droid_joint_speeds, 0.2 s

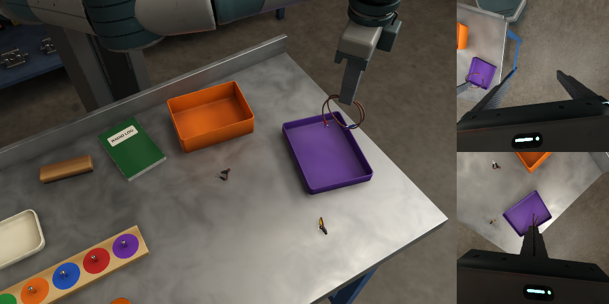R joints 108 7 -97 56 -73 96 -141, 729 -26 157, 0 0 -100, -19 98 0, 2. L joints 125 28 -113 65 -61 99 -148, 698 265 267, 0 0 -100, 0 100 0, 128. Torso joints 592. Base. Camera 893 -531 686, -39 43 -81, 78 62 -5

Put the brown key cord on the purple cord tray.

[-0.12, 0.08, -0.04, 0.15, -0.07, -0.13, 0.05, 1.00, 0.00, 0.00, 0.00, -0.01, 0.00, 0.00, 0.00, 0.00, 0.000, 0.000, 0.000, 0.00]
